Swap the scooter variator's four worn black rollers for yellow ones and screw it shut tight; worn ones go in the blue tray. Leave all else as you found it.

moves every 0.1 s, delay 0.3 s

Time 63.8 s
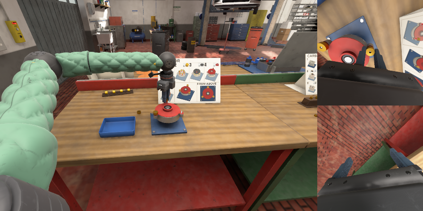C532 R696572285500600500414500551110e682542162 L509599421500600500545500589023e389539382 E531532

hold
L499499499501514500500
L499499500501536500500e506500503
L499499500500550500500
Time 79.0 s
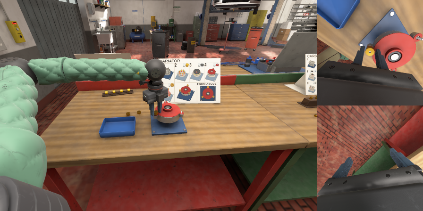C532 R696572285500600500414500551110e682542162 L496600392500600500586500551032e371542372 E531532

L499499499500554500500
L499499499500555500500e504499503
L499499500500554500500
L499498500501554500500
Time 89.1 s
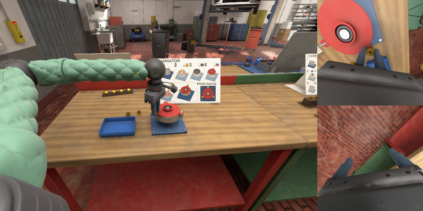C532 R696572285500600500414500551110e682542162 L496600392500600500459500409023e371543372 E531532

L499499499500446499500
L499499499500445499500e503498502
L499499499500447500500
L499499499500447500500
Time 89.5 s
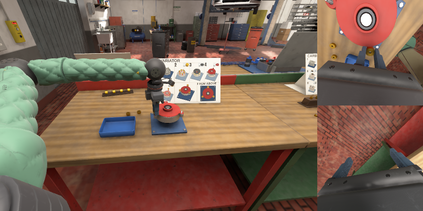C532 R696571285500600500414500551110e682542162 L496599392500600500538500408023e371543372 E531532

L499499499500446499500e503498502
L499499499500447500500
L499499499500446500500
L499499499500445499500e503498502
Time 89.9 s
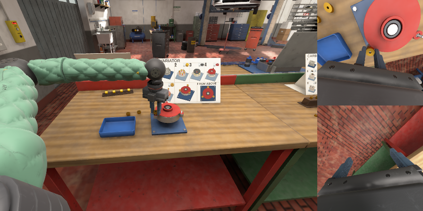C532 R696571285500600500414500551110e682542162 L496600392500600500589500455023e371542372 E531532

L499499499500447499500
L499499499500446499500
L499499499500446499500e503498502
L499499499500453499510
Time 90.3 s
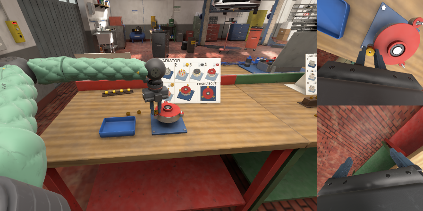C532 R696571285500600500414500551110e682542162 L496599392500600500594500534023e371541371 E531532

L499499499500472500508
hold
hold
L499499500500507499500
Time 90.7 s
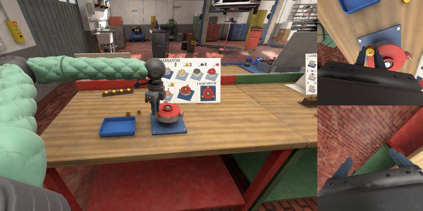C532 R696571285500600500414500551110e682542162 L496599392500600500539500592024e371540371 E531532

L499499500500527499500
L498499500500546500500e504500503
L498499499500554500500
L499498499500554500500
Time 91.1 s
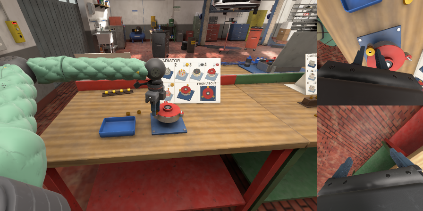C532 R696571285500600500414500551110e682542162 L496599392500600500544500590031e371541371 E531532

L499499499500554500500e504500503
L499499500500554500500
L499499500500553500500
L499499500500554499500e504502503
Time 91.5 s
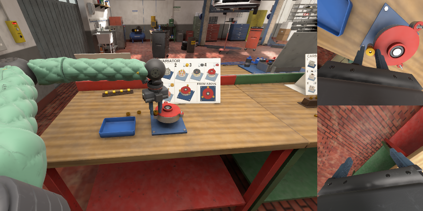C532 R696572285500600500414500551110e682542162 L496600392500600500595500531031e371542372 E531532

L499499499500554499500
L498499499501554500500
L498499499501554500500e505502503
L499499500500554500500
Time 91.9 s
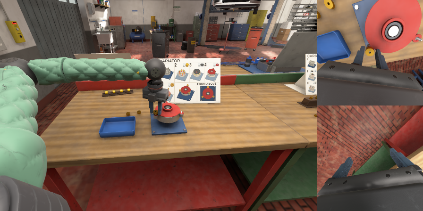C532 R696572285500600500414500551110e682543162 L496600392500600500588500452031e371542372 E531532

L499499500500554500500e505499503
L499499499500553500500
L499498499500554500500
L499499500500553500500e504500503
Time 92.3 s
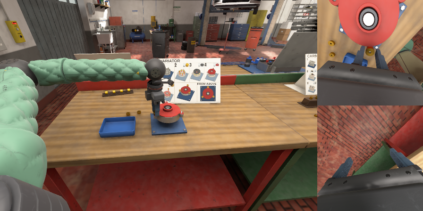C532 R696572285500600500414500551110e682542162 L496600392500600500525500403031e371543372 E531532

L498500500500553500500
L499499499500554500500
L499499499500554500500
L499499500500554500500e504500503
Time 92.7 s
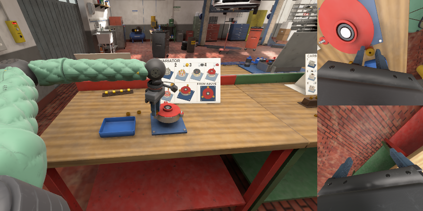C532 R696572285500600500414500551110e682542162 L496600392500600501447500415031e371543372 E531532

L498499500500553500500
L499498499500554500500
L499499499500553500500e504500503
L499499500500554500500
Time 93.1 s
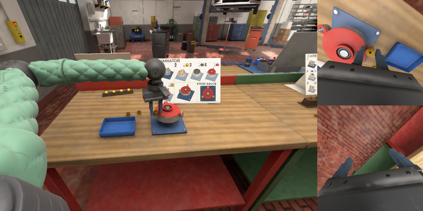C532 R696572285500600500414500551110e682542162 L496600392500600500402500482031e371544372 E531532

L498499500500555500500
L498499499500552500469e505501503
L499499499500535500500
L499499499500514500500
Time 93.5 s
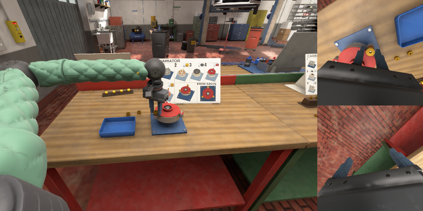C532 R696572285500600500414500551110e682542162 L496599392501600500419500559031e371545372 E531532

hold
hold
hold
L499499499500477500500
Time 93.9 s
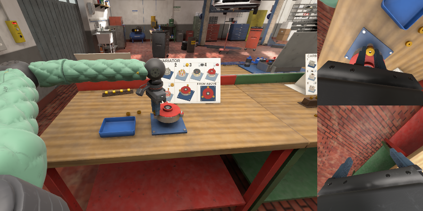C532 R696571285500600500414500551110e682542162 L496599392500600500450500587023e371545372 E531532

L499499499500454500500
L499499499500447500500e504499503
L499499499500446500500
L499499499500446500500e505497503
L499499499500446500500
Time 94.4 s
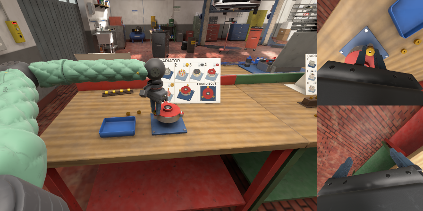C532 R696571285500600500414500551110e682542162 L496599392500600500425500566023e371545372 E531532

L499499499500446500500
L499499499500445500500e504497503
L499499499500447500500
L499499499500447500500
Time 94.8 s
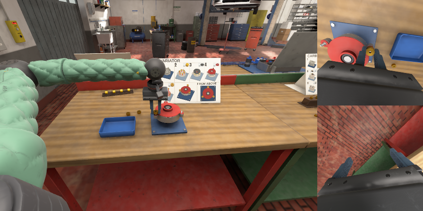C532 R696571285500600500414500551110e682542162 L496599392500600500400500491023e371544372 E531532

L499499499499446500500e504499503
L499499499500447499500
L499499499500446500500
L499499499500446500500e504498503
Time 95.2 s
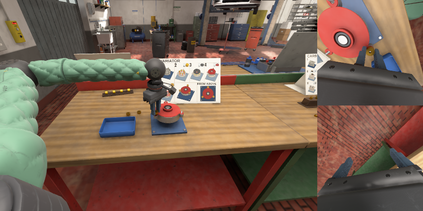C532 R696572285500600500414500551110e682542162 L496599392500600501440500420023e371544372 E531532

L500499499500447499500
L499499499500446499500e504496502
L499499499500446499500
L499499499500446500500
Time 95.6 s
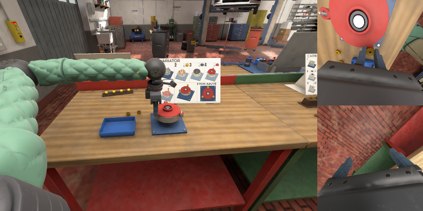C532 R696571285500600500414500551110e682542162 L496599392500600500516500401023e371543372 E531532

L499499499500446500500
L499499499500445499500e503498502
L499499499500446500500
L499499499500446500500
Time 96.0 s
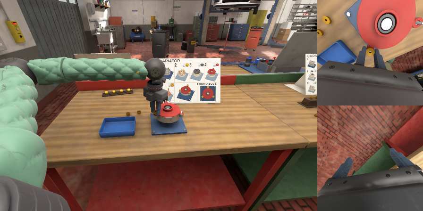C532 R696572285500600500414500551110e682542162 L496599392500600500583500444023e371542372 E531532

L499499499500446499500e504497502
L499499499500447500500
L499499499500446500500
L499499499500446499510e503499502
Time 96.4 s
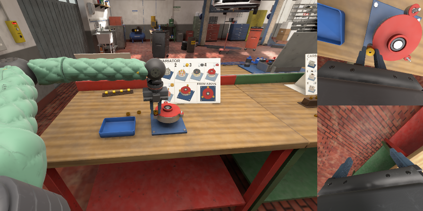C532 R696572285500600500414500551110e682542162 L496599392500600500597500523023e371542372 E531532

L499499499500459500508
L499499499500482500500
hold
hold
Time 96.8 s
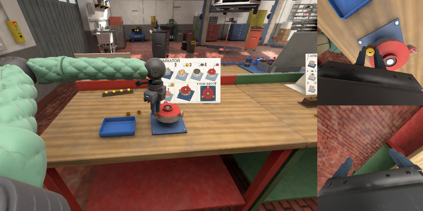C532 R696571285500600500414500551110e682542162 L496599392500600500550500586024e371541371 E531532

L498499500500515500500
L498499500500537500500
L499499500500550500500e503500503
L499499500500553500500
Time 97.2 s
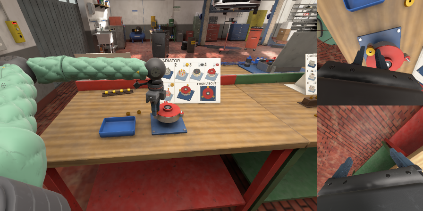C532 R696571286500600500414500551110e682542162 L496599392500600500536500593031e371540371 E531532

L499499499500553500500
L499499499500553500500e504500503
L499499499500554499500
L499499500500554499500
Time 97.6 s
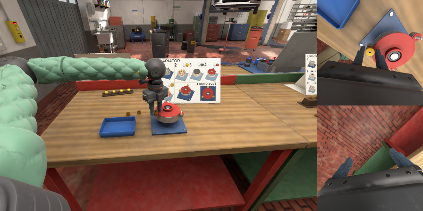C532 R696571286500600500414500551110e682542162 L496599392500600500581500559031e371541372 E531532

L498499500500554500500e504501503
L498499499500553500500
L499499499500553500500
L499500499500554500500e503501503
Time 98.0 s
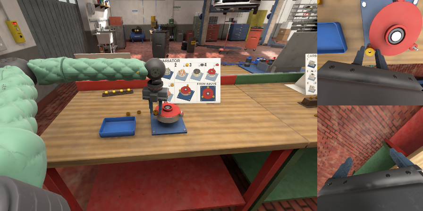C532 R696572285500600500414500551110e682542162 L496599392500600500596500472031e371542372 E531532

L499498500500554499500
L499498500500554499500
L499499500501554500500e503501503
L499500499501554500500
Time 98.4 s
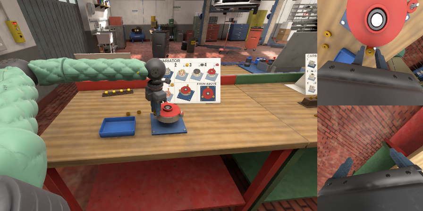C532 R696572285500600500414500551110e682542162 L496599392500600500555500416031e371543372 E531532

L499499499500554500500
L498499499500554500500e503500502
L498498500500554500500
L499498500500553500500
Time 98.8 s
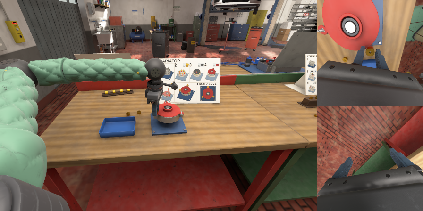C532 R696572285500600500414500551110e682542162 L496599392500600501476501403031e371543372 E531532

L499500499500553500500e506502504
L499500499500554500500
L499499500500553500500e504499503
L498499500500554500500
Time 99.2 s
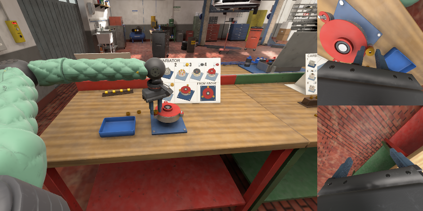C532 R696571285500600500414500551110e682542162 L496599392500600500409500459031e371544372 E531532

L499498499500554500500
L499499499500554500500e506501504
L498499500500548500469
L498499500500526500500
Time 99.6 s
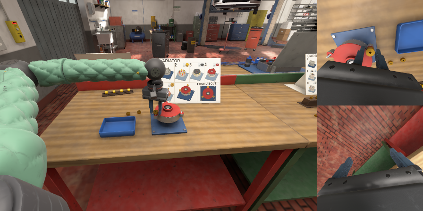C532 R696571285500600500414500551110e682542162 L496599392500600500408500539031e371544372 E531532

hold
hold
L499499499501493500500
L499499499501473500500
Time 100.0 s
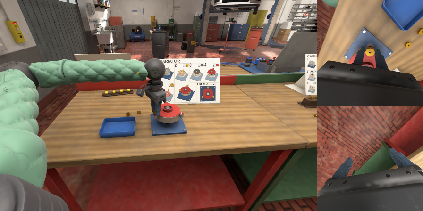C532 R696572285500600500414500551110e682543162 L496600392500600500449500586024e371545372 E531532

L499499499500455500500e505498503
L499498499500447500500
L499498499500445500500
L499499499500445500500e505497503
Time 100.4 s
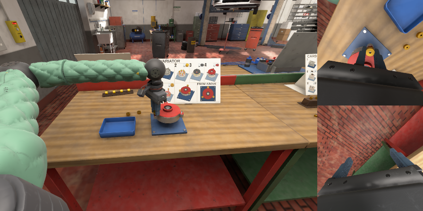C532 R696572285500600500414500551110e682543162 L496600392500600500442500582023e371546372 E531532

L499499499500445500500
L499499499500446500500
L499499499500446500500e504498503
L499499499500446500500
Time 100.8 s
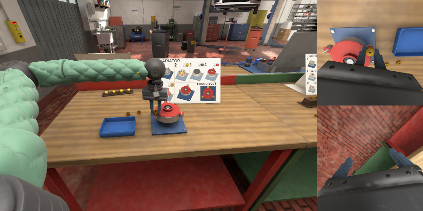C532 R696571285500600500414500551110e682542162 L496599392500600500400500506023e371544372 E531532

L499499499500446500500
L499499499500446500500e505497503
L499499499500446500500
L499499499500447500500
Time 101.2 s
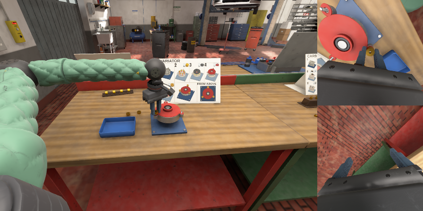C532 R696572285500600500414500551110e682542162 L496600392500600500427500432023e371544372 E531532

L499499499500446499500e503499502
L499499499500447500500
L499499499500446500500
L499499499500445500500e505498503
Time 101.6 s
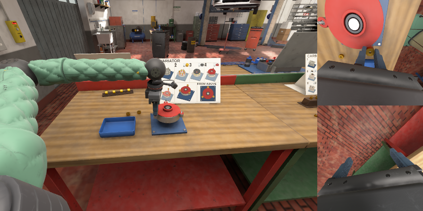C532 R696572285500600500414500551110e682542162 L496599392500600500500500400023e371543372 E531532

L499499499500446500500
L499499499500447500500
L499499499500446500500e504498503
L499499499500447500500
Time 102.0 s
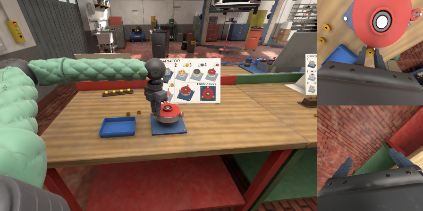C532 R696572285500600500414500551110e682543162 L496600392500600500566500425023e371542372 E531532

L499498499500446500500
L499498499500446500500e505498503
L499498499500447500500
L499497499500446500500e505497503
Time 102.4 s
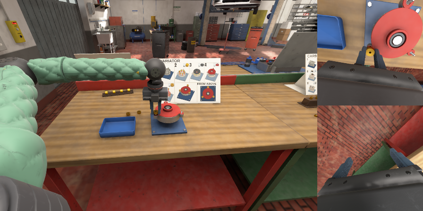C532 R696572285500600500414500551110e682542162 L496599392500600500600500506023e371542372 E531532

L499497499500448499500
L499497499500464499500
L499498499500485500500
hold
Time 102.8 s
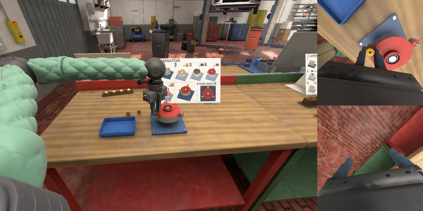C532 R696572285500600500414500551110e682542162 L496599392500600500564500577023e371541371 E531532

hold
L499491500
L498483500500502500500
L496478504500508500500e503492501
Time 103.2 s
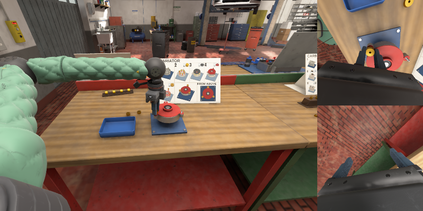C532 R696572285500600500414500551110e682542162 L496599392500600500536500593023e371541371 E531532

L492478510500517500500e500493499
L484485521500527500500e494498496
L476494532500534500500
L470499541500536500500
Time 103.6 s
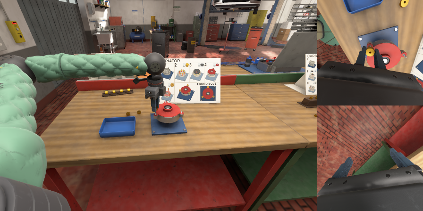C532 R696572285500600500414500551110e682542162 L495593393500600500541500591023e371539371 E531532

L464501549500537500500
L462503553501538500500
L462509554501539500500e494505496
L464526550501538500500
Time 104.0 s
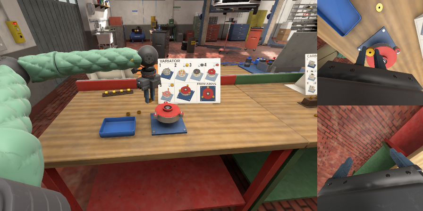C532 R696572286500600500414500551110e682542162 L487589406500600500578500563023e366541368 E531532

L469542544501537500500
L476554533501537500500
L483556524501535500500
L491546512501523500500e505508505
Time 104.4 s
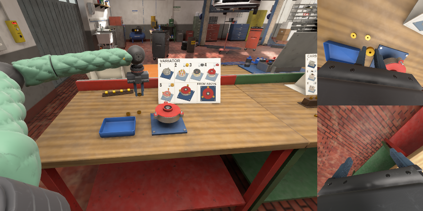C532 R696572286500600500414500551110e683542162 L471595429500600499600500510023e361544364 E531532

L496534504501512500500e507505506
L499518499e506503505
L500508498
L501501499
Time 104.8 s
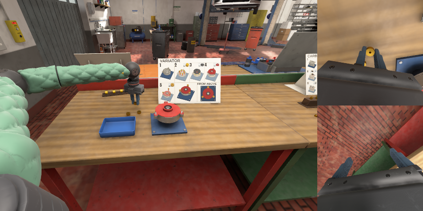C532 R696572285500600500414500551110e683542162 L463618440500600499593500463023e362550365 E531532

hold
hold
hold
L499499499500500500513
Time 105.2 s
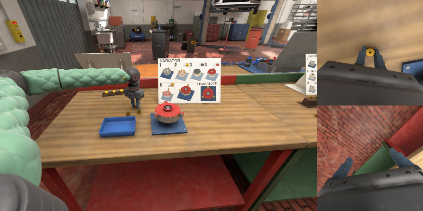C532 R696571285500600500414500551110e683542162 L463623440500600500592500460023e362551365 E531532

hold
hold
hold
L500494499
L500487499
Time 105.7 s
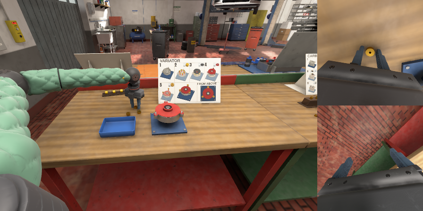C532 R696571285500600500414500551110e683542162 L463623440500600500592500460036e362551365 E531532

L502473497500500500536
L506457494
L514445488
L524443480e511484508
